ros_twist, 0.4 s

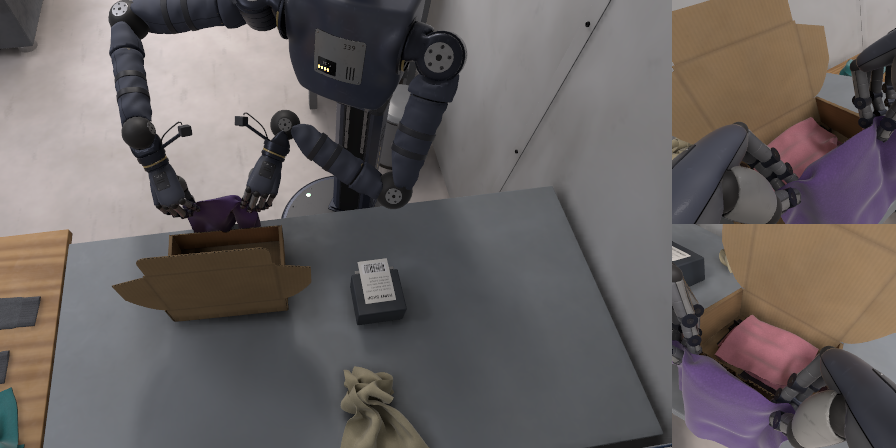R 496 -231 145, -17 24 -95, 81 59 0, 0, tips 15 39 124, 21 51 126, 4 51 125, -13 47 122, -28 49 109. L 433 -114 146, 33 -28 -90, -93 -28 -25, 1, tips 16 -37 125, 21 -53 126, 3 -52 126, -13 -48 122, -27 -49 109. Base. Camera 956 324 1196, -46 -17 -87, -39 92 3

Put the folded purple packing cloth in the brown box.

right_twist: {linear: {x: 0.102, y: 0.064, z: -0.016}, angular: {x: 0.10, y: -0.26, z: -0.06}}
right_gripper: {position: 0.000}
right_thumb: {thumb_x: 0.000, thumb_y: 0.000, thumb_z: 0.000}
right_index: {index_x: 0.000, index_y: 0.000, index_z: 0.000}
right_middle: {middle_x: 0.000, middle_y: 0.000, middle_z: 0.000}
right_ring: {ring_x: 0.000, ring_y: 0.000, ring_z: 0.000}
right_little: {little_x: 0.000, little_y: 0.000, little_z: 0.000}
left_twist: {linear: {x: 0.099, y: 0.061, z: -0.016}, angular: {x: 0.29, y: -0.12, z: 0.17}}
left_gripper: {position: 0.000}
left_thumb: {thumb_x: 0.000, thumb_y: 0.000, thumb_z: 0.000}
left_index: {index_x: 0.000, index_y: 0.000, index_z: 0.000}
left_middle: {middle_x: 0.000, middle_y: 0.000, middle_z: 0.000}
left_ring: {ring_x: 0.000, ring_y: 0.000, ring_z: 0.000}
left_little: {little_x: 0.000, little_y: 0.000, little_z: 0.000}
cmd_vel: {linear: {x: 0.000, y: 0.000}, angular: {z: 0.000}}
